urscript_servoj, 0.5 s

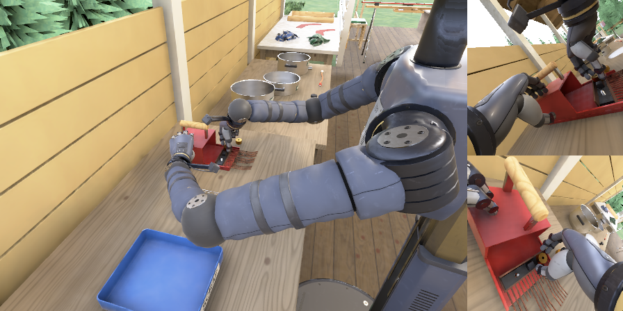R joints 44 24 -54 98 10 -110 90, 563 -182 41, 2 -2 -100, 66 -75 3, 33, tips 15 23 124, 24 71 125, 7 71 125, -10 40 66, -21 39 59. L joints 64 21 -91 64 22 19 46, 650 -67 67, 35 -63 -69, -32 61 -72, 49, tips 15 -15 124, 21 -78 125, 4 -79 125, -12 -79 122, -28 -81 109. Torso joints 737. Base. Camera 157 630 628, 35 -74 -57, -91 -42 0
servoj([0.7706, 0.4268, -0.9395, 1.7058, 0.1708, -1.9123, 1.5737]) # right
rq_move(167) # right
set_thumb([0.015, 0.023, 0.124]) # right
set_index([0.024, 0.071, 0.125]) # right
set_middle([0.007, 0.071, 0.125]) # right
set_ring([-0.010, 0.040, 0.066]) # right
set_little([-0.021, 0.039, 0.059]) # right
servoj([1.1104, 0.3682, -1.5902, 1.1251, 0.3757, 0.3355, 0.8025]) # left
rq_move(126) # left
set_thumb([0.015, -0.015, 0.124]) # left
set_index([0.021, -0.078, 0.125]) # left
set_middle([0.004, -0.079, 0.125]) # left
set_ring([-0.012, -0.079, 0.122]) # left
set_little([-0.028, -0.081, 0.109]) # left
set_torso([0.737])
set_base([0.000, 0.000, 0.0000])

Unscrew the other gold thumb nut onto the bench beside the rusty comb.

servoj([0.7704, 0.4337, -0.9402, 1.7043, 0.1743, -1.8936, 1.5593]) # right
rq_move(195) # right
set_thumb([0.015, 0.028, 0.124]) # right
set_index([0.024, 0.065, 0.125]) # right
set_middle([0.007, 0.067, 0.125]) # right
servoj([1.1168, 0.3544, -1.6248, 1.0974, 0.3733, 0.3336, 0.8257]) # left
rq_move(166) # left
set_index([0.021, -0.076, 0.125]) # left
set_middle([0.005, -0.059, 0.121]) # left
set_base([0.000, 0.000, -0.0002])
